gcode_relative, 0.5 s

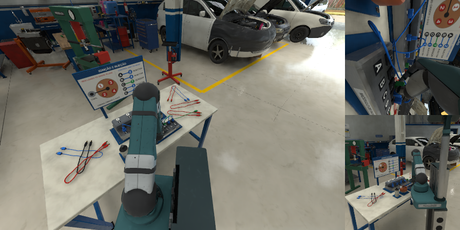R 72 -546 874, -48 -61 -63, 73 -68 10, 4, tips 13 34 124, 15 61 125, 7 46 62. Base. Head -85 45. Camera -53 92 1628, 6 -71 -71, -100 -9 0

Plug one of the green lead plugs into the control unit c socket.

G91 G1 X0.3 Y-0.3 Z3.0 A8.3 B-3.1 C-2.5 S0.0
M100 (thumb) 0.2 -17.1 8.5
M100 (index) -3.6 17.7 9.2
